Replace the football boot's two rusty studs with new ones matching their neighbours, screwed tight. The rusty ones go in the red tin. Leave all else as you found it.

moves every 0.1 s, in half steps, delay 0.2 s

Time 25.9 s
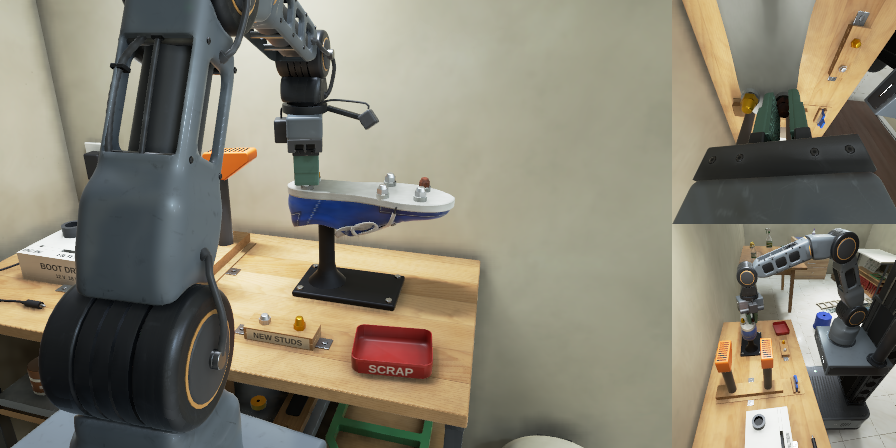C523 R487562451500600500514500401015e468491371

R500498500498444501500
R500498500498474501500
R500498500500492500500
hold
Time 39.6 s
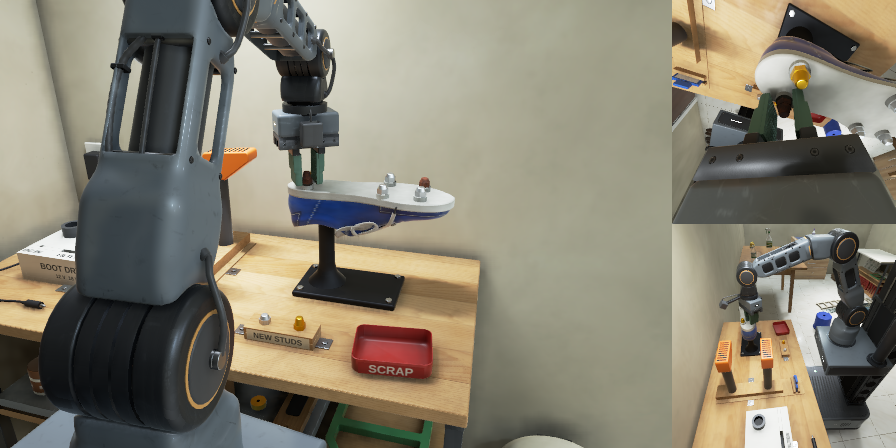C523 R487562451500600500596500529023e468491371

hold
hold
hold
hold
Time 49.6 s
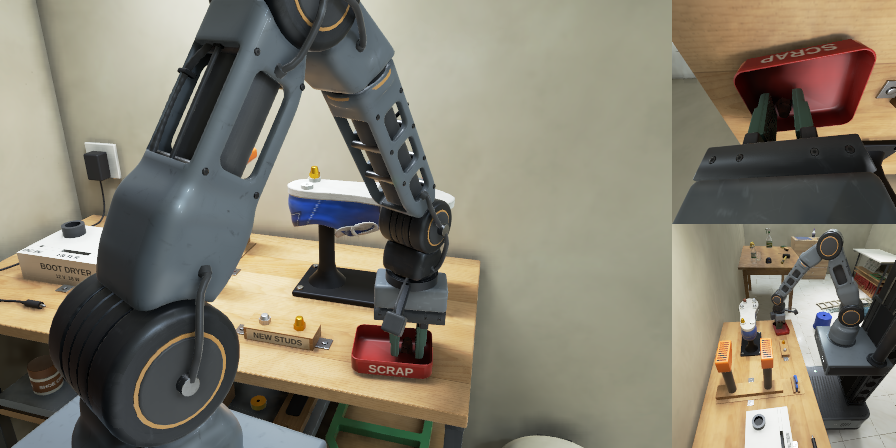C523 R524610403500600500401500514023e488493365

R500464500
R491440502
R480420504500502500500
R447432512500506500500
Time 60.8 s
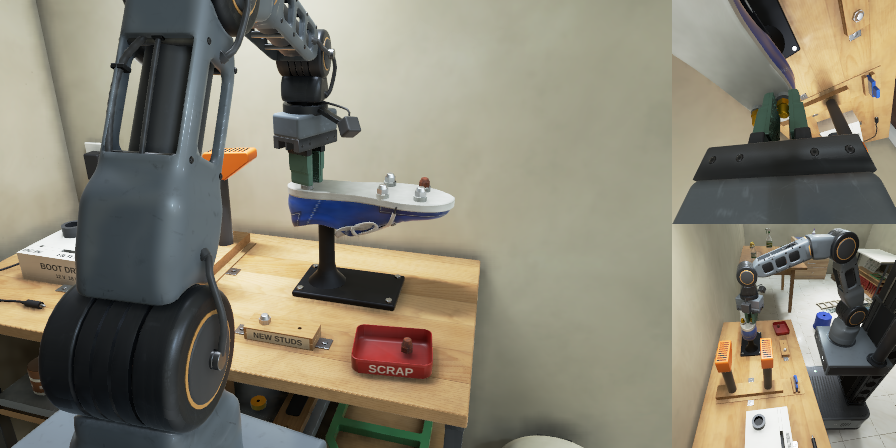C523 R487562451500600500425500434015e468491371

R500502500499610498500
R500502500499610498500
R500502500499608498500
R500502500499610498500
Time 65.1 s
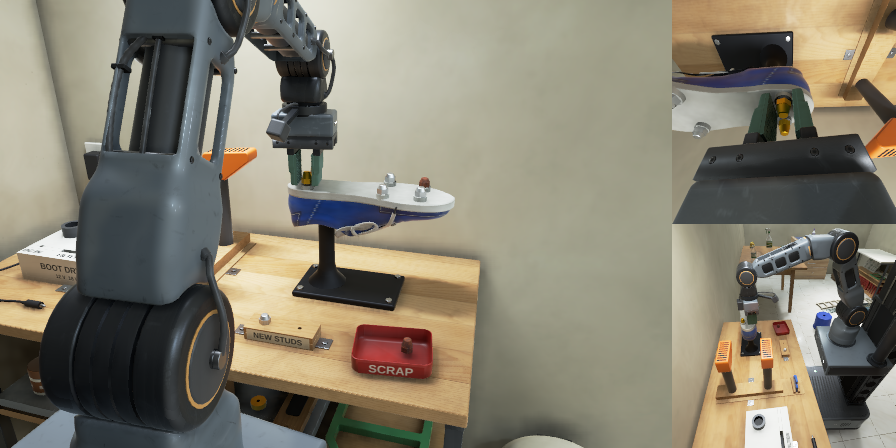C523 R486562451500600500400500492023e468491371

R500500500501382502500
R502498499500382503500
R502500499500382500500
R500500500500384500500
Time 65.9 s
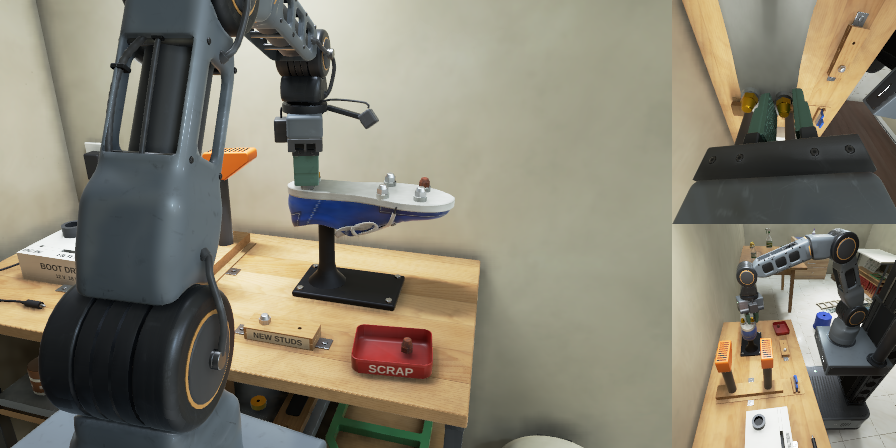C523 R487562451500600500515500401023e468491371

R500500500500414500500
R500500500500446500500
R500500500500474500500
hold
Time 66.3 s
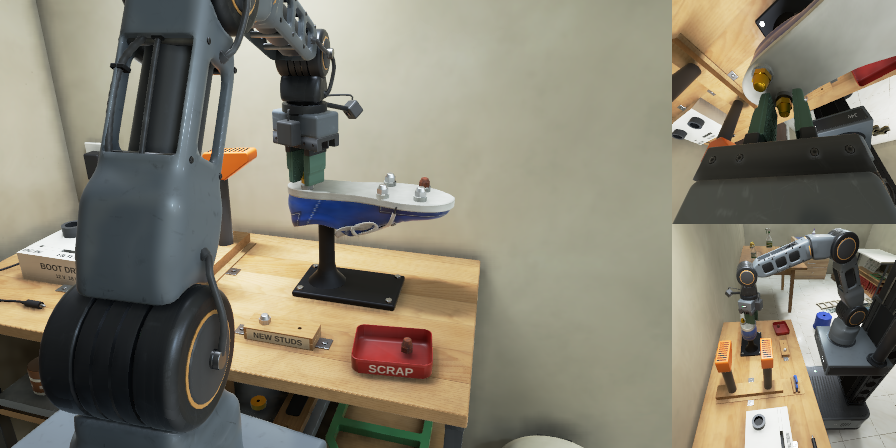C523 R486562451500600500581500441023e468491371

hold
R500500500500500500500
hold
R500500500500500500477
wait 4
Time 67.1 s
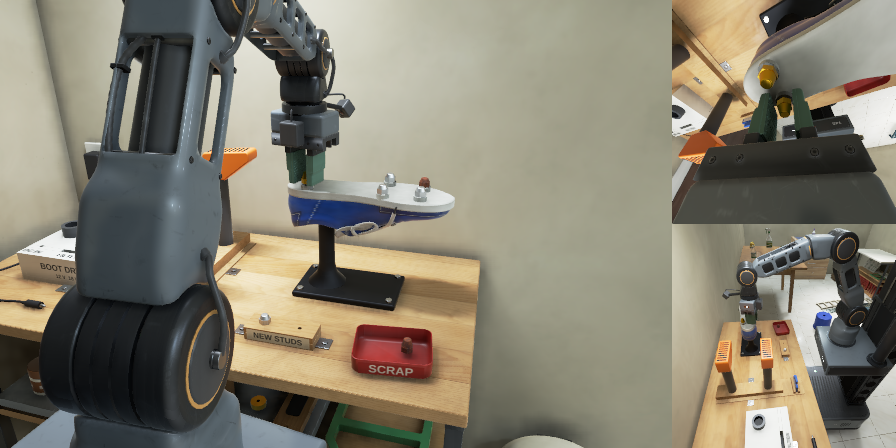C523 R486562451500600500587500451023e468491371

hold
R500500500500504500500
R500500500500526500500
R500500500500554500500
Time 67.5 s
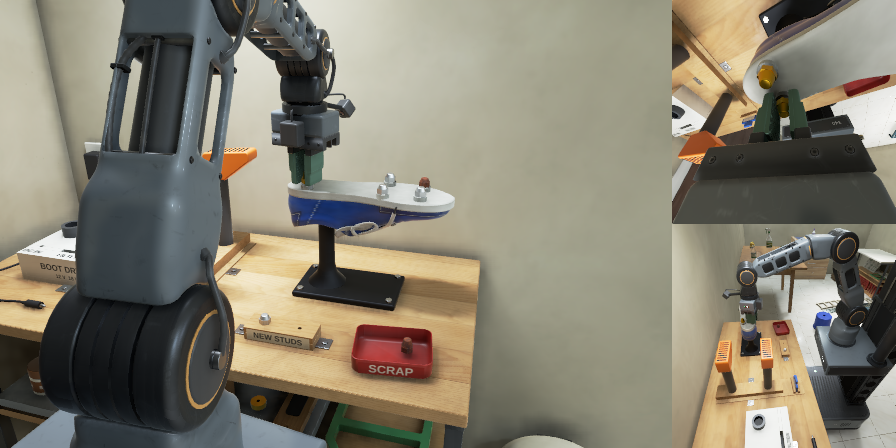C523 R487562451500600500587500451015e468491371

R500500500500584500500
R500500500500606500500
R500500500500614500500
R500500500500616500500
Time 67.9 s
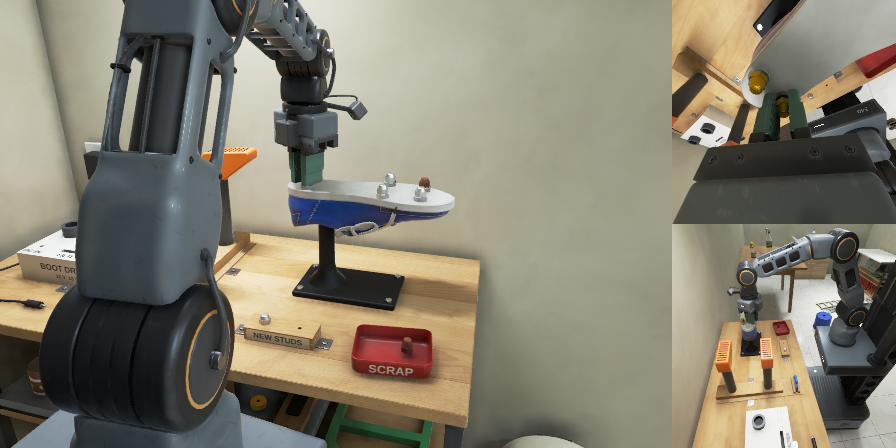C523 R487562451500600500563500422015e468491371

R500500500499618498500
R500500500499618498500
R500500500499618498500
R500500500499618498500
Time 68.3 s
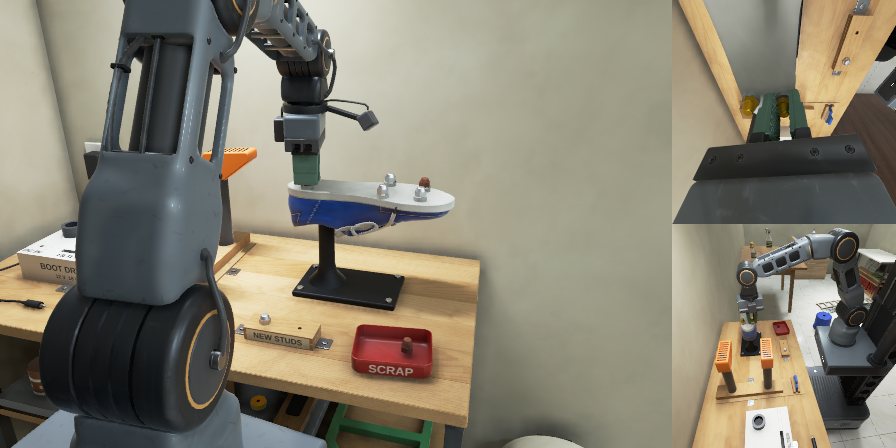C523 R487562451500600500471500404015e468491371

R500498500499616498500
R500498500499616498500
R500498500499618498500
R500498500499616498500
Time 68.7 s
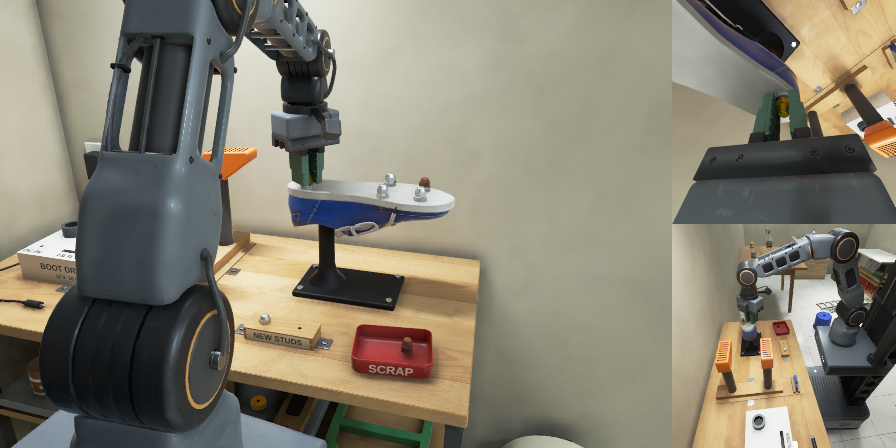C523 R487562451500600500408500462015e468491371

R500498500500616500500
R500498500500618500500
R500498500499618498500
R500498500499618498500
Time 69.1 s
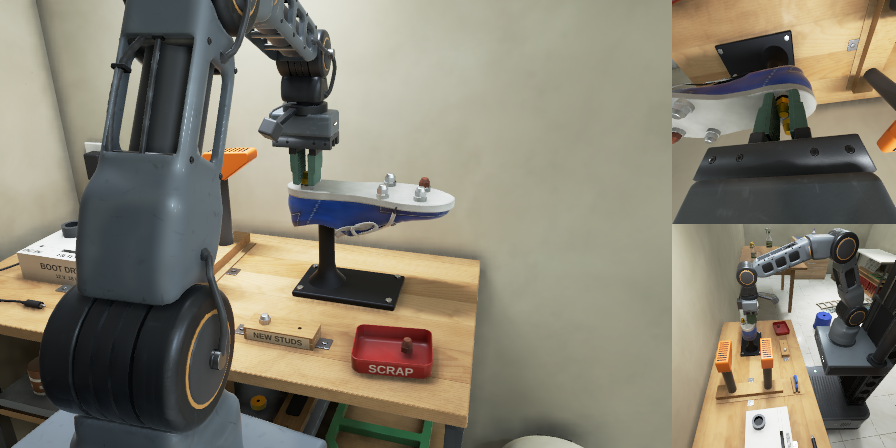C523 R487562451500600500407500537015e468491371

R500498500499618498500
R500498500499616498500
R500498500499618498500
R500498500499618498500
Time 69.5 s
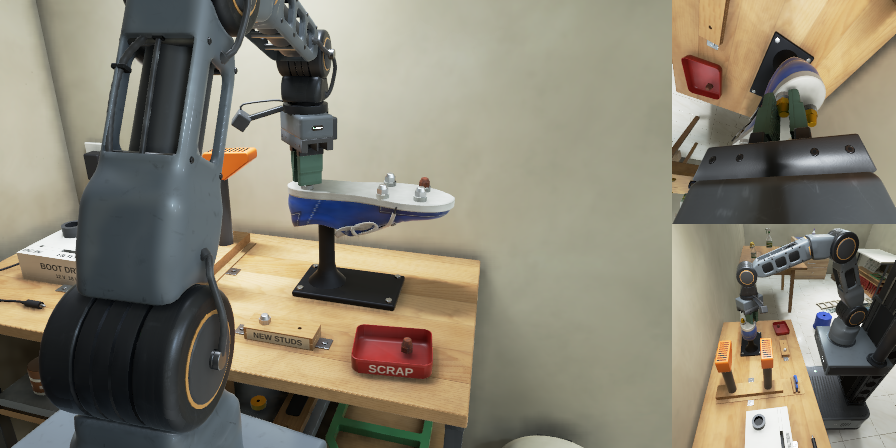C523 R487562451500600500468500595015e468491371

R500498500499620498500
R500498500499614498500
R500498500499586498500
R500498500499554498500
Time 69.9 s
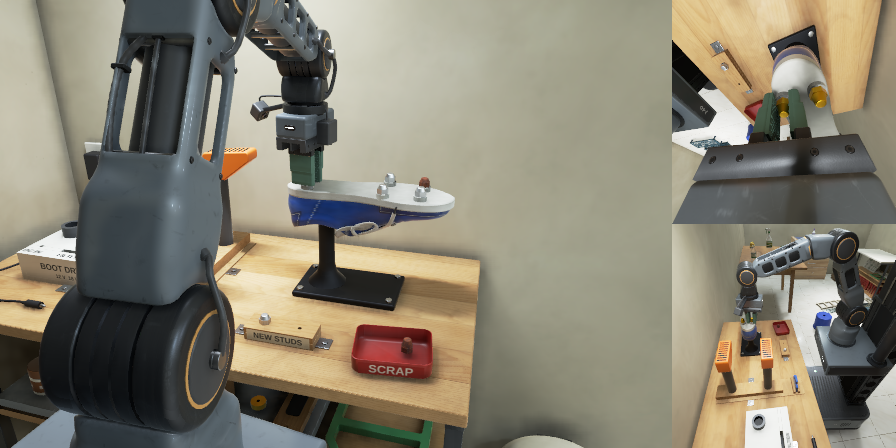C523 R487562451500600500554500584015e468491371

R500498500499526498500
R500498500500508500500
hold
hold
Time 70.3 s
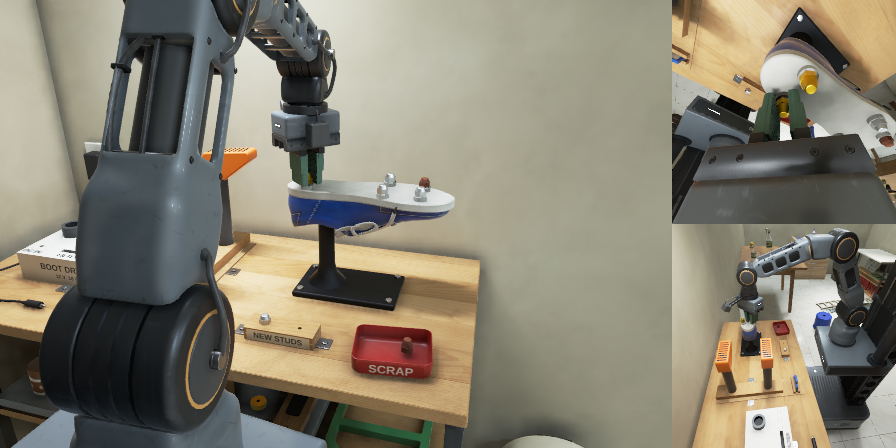C523 R487562451500600500585500552015e468491371

hold
hold
R500496500
hold
hold
R500496500500500500510
R500496500500500500508
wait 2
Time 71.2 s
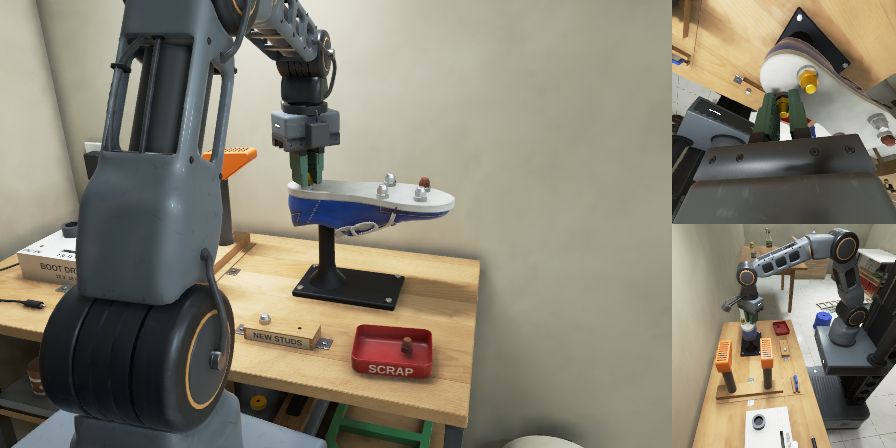C523 R487562451500600500586500552015e468491371

hold
hold
hold
hold
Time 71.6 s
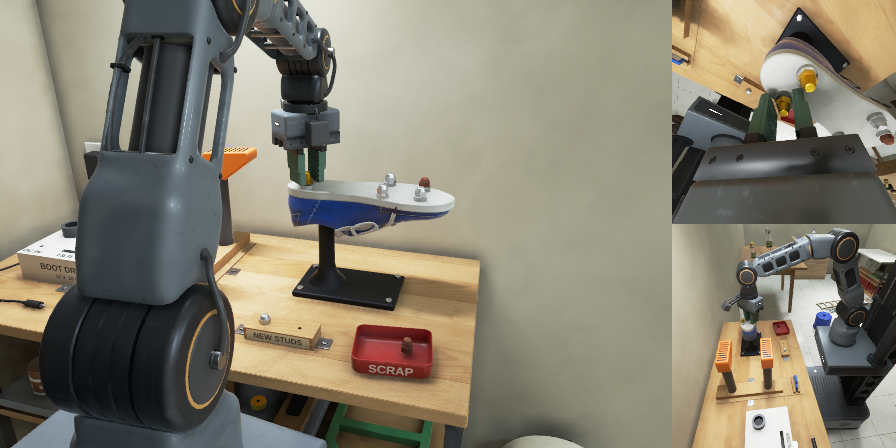C523 R487562451500600500586500552023e468491371

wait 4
R500502500
hold
hold
hold
R500500500500472500500
R500500500500442500500
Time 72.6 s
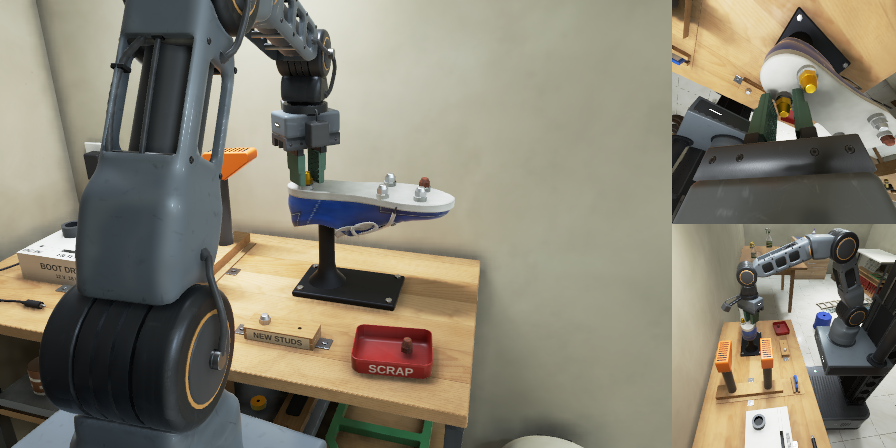C523 R487562451500600500586500552023e468491371

R500500500500414500500
R500500500501396502500
R500500500501386502500
R500500500500384500500
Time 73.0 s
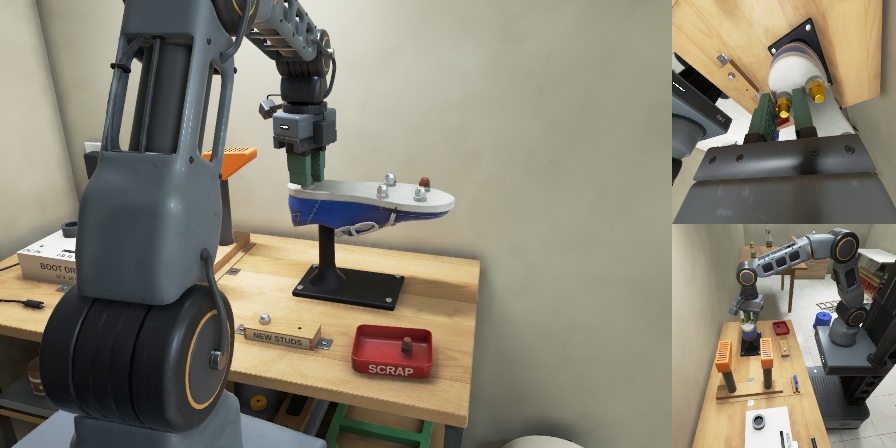C523 R487562451500600500551500586023e468491371

R500500500500382500500
R500500500498382501500
R500498500498384501500
R500500500501382502500
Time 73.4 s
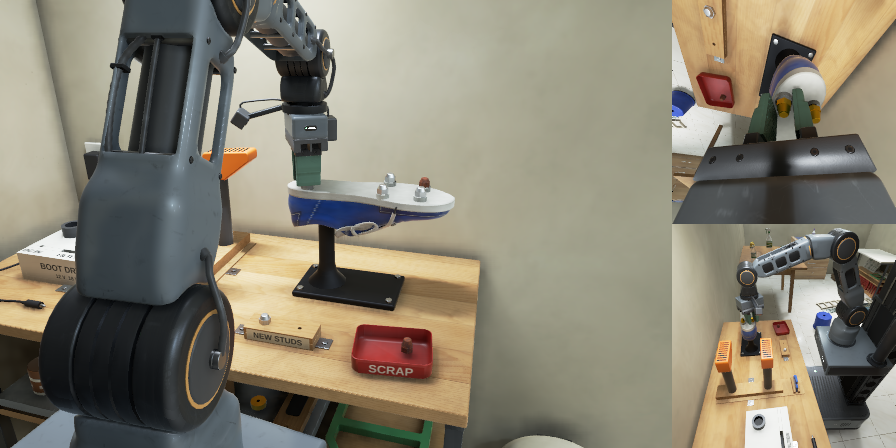C523 R486562451500600500467500594023e468491371

R500500500501382502500
R502500499501384502500
R500500500500382500500
R500500500500382500500
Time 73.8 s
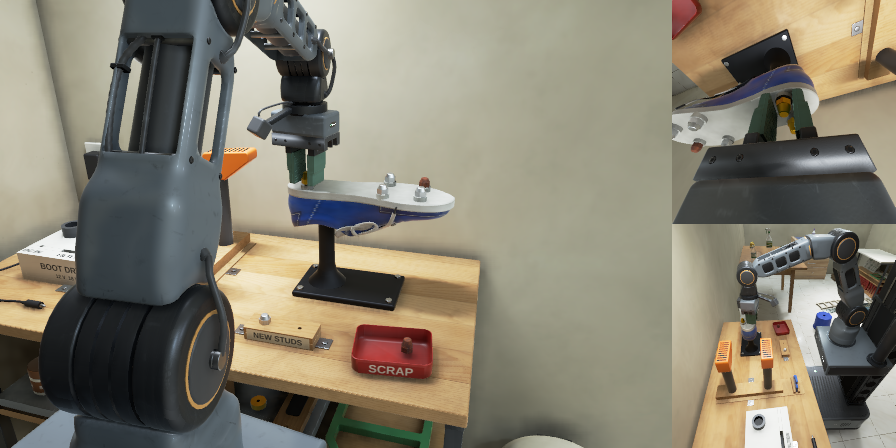C523 R487562451500600500406500535023e468491371

R500500500500382500500
R500500500501382502500
R500500500501382502500
R500500500500382500500
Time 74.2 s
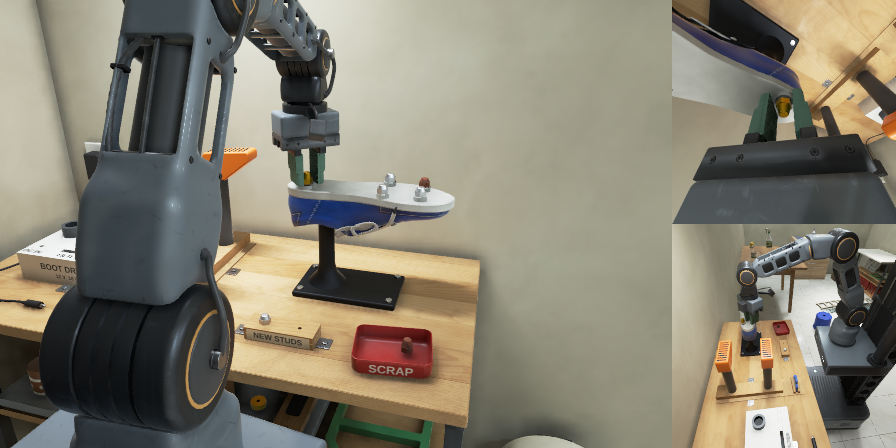C523 R487562451500600500413500450023e468491371

R500500500500384500500
R500500500500382500500
R500500500500382500500
R500500500500384500500
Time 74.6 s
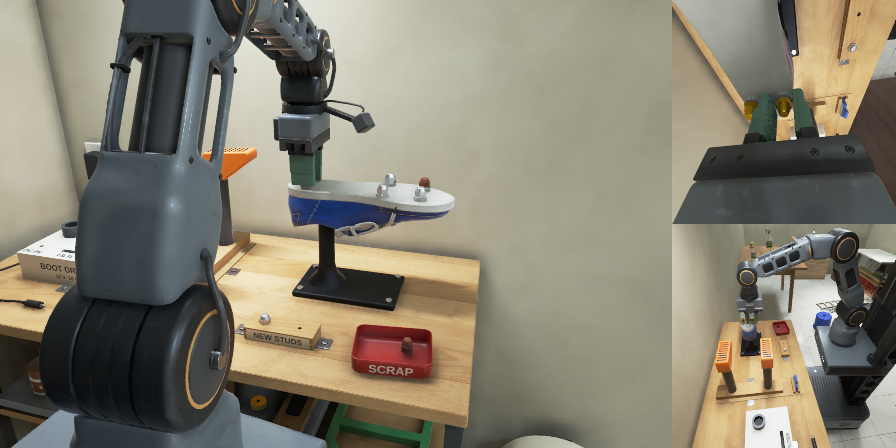C523 R486562451500600500484500401023e468491371

R500498500500384503500
R500498500500386503500
R500500500500414500500
R500500500500446500500
